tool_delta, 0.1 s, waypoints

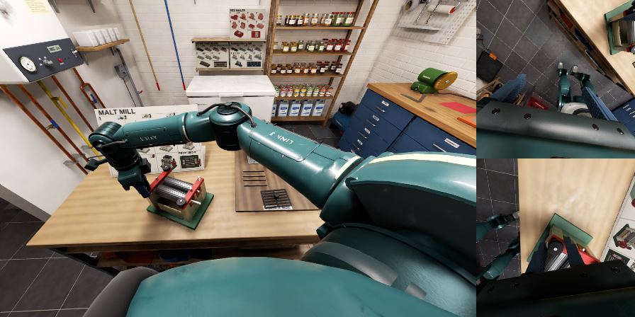R -305 434 317, 1 100 1, -41 0 91, 35. L -372 199 2, 0 100 0, 85 0 53, 110. Base. Head -32 43. Camera 565, 0 68 73, 100 0 0

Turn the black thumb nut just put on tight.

R500498501499501444501 L499503499500501500500 E501500
